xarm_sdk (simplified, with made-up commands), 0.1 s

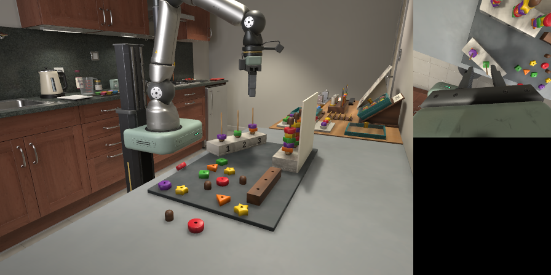R 451 -17 206, 0 0 -100, 43 -90 0, 39. Base. Camera 761 -892 314, -47 84 -28, 87 49 -2
arm.set_servo_cartesian([451.3, -17.0, 206.4, -179.9, -0.1, 25.5])
arm.set_gripper_position(303)
base.move(0.0, 0.0, 0.0)

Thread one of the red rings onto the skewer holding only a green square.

arm.set_servo_cartesian([457.8, -65.9, 212.3, -179.9, -0.1, 22.0])
arm.set_gripper_position(326)
base.move(-0.1, 0.0, 0.0)
